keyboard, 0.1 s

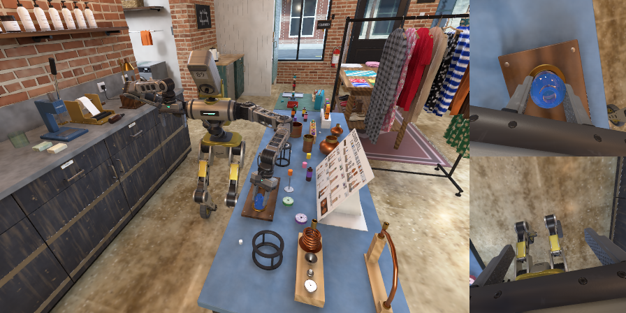R -346 470 1140, 0 100 0, -98 0 21, 110. L 83 698 774, -19 96 -22, -75 0 66, 46. Base. Camera 751, -2 51 86, 100 4 0

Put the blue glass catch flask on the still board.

L> z18
